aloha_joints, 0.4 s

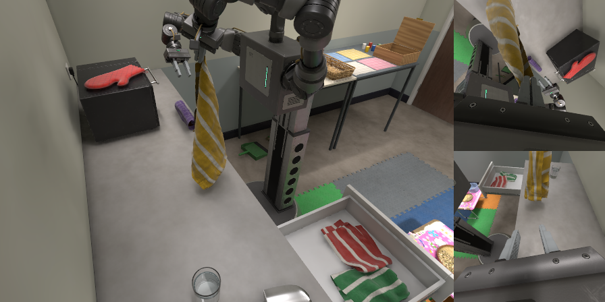R joints 105 55 -81 123 -47 30 74, 442 -132 1249, -1 79 -61, 96 18 22, 40. L joints 153 30 -126 82 -63 73 14, 488 206 1439, -3 -51 -86, 62 -69 38, 2. Torso joints 807. Camera 780 1005 1739, -34 -70 -63, -90 44 0
[2.668, 0.519, -2.202, 1.435, -1.104, 1.269, 0.244, 0.02, 1.825, 0.960, -1.421, 2.146, -0.815, 0.520, 1.298, 0.36, 0.807]

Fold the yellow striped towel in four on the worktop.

[2.702, 0.482, -2.248, 1.435, -1.076, 1.285, 0.019, 0.02, 1.720, 0.985, -1.426, 2.167, -0.732, 0.455, 1.367, 0.36, 0.808]
